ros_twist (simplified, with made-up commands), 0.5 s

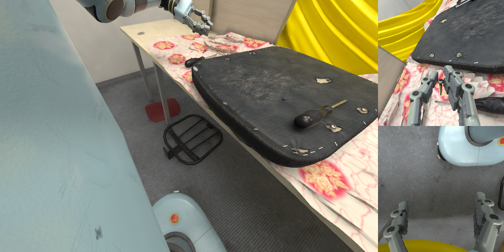R 217 -241 683, 0 0 -100, 0 100 0, 104. L 531 541 890, 50 -77 -39, -80 -24 -55, 11. Camera 118 63 1042, 34 52 -78, 83 -55 0

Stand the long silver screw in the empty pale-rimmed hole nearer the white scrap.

right_twist: {linear: {x: 0.000, y: 0.000, z: 0.000}, angular: {x: 0.00, y: 0.00, z: 0.00}}
right_gripper: {position: 0.104}
left_twist: {linear: {x: 0.018, y: -0.154, z: 0.001}, angular: {x: -1.03, y: 0.65, z: 0.20}}
left_gripper: {position: 0.010}
